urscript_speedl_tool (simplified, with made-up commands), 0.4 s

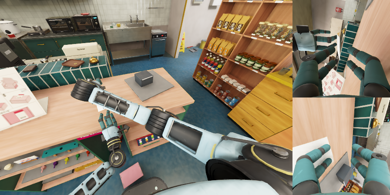R -277 371 436, -23 62 75, -19 -79 59, 47, tips 19 -31 131, 19 31 131, -19 31 131, -19 -31 131. L -214 447 306, -42 -17 89, 11 96 24, 26, tips 19 21 131, 19 -21 131, -19 -21 131, -19 21 131. Base. Head -20 45. Camera 1386, 0 71 71, 100 0 0

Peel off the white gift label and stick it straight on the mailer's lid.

right: speedl(in_tool([0.001, 0.000, -0.001, 0.00, 0.00, 0.00]), a=5)
right: rq_move(148)
right: set_thumb([0.000, 0.000, 0.000])
right: set_index([0.000, 0.000, 0.000])
right: set_middle([0.000, 0.000, 0.000])
right: set_ring([0.000, 0.000, 0.000])
left: speedl(in_tool([-0.002, -0.005, 0.026, 0.00, 0.00, 0.00]), a=5)
left: rq_move(213)
left: set_thumb([0.000, -0.009, -0.002])
left: set_index([0.000, 0.011, -0.003])
left: set_middle([0.000, 0.013, -0.003])
left: set_ring([0.000, -0.012, -0.003])
set_base([0.000, 0.000, 0.000])
set_head([0.00, 0.00])
